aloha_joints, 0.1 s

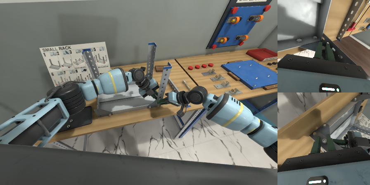R joints 64 42 -62 100 77 -49 37, 511 -96 75, 25 66 -70, -22 75 63, 20. L joints 86 10 -83 62 102 -55 -127, 545 -81 79, -5 -65 -76, 24 -74 63, 12. Torso joints 477. Base. Head 5 49. Camera 142 6 576, 66 5 -75, 8 -100 0
[1.494, 0.170, -1.443, 1.087, 1.786, -0.968, -2.219, 0.11, 1.119, 0.725, -1.089, 1.744, 1.343, -0.864, 0.642, 0.18, 0.477, 0.000, 0.000, 0.000, 0.081, 0.850]

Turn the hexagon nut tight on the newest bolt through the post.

[1.493, 0.172, -1.441, 1.086, 1.789, -0.970, -2.222, 0.00, 1.240, 0.663, -1.209, 1.833, 0.995, -1.100, 0.878, 0.25, 0.477, 0.000, 0.000, 0.000, 0.082, 0.850]
